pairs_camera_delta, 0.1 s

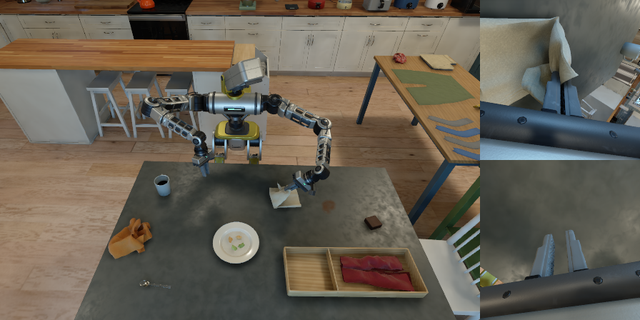R -182 69 1503, 11 84 53, -56 49 -67, 17. L 249 154 1488, -73 46 51, -68 -58 -45, 2. Base. Camera 1210, -1 -73 -68

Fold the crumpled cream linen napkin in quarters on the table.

R: position x=+0 y=+0 z=+0 | L: position x=+10 y=+8 z=+8 rotation rx=+0.0 ry=-1.1 rz=-1.0 grip=+1 | base forward=+0 left=+0 turn_left=+0.0
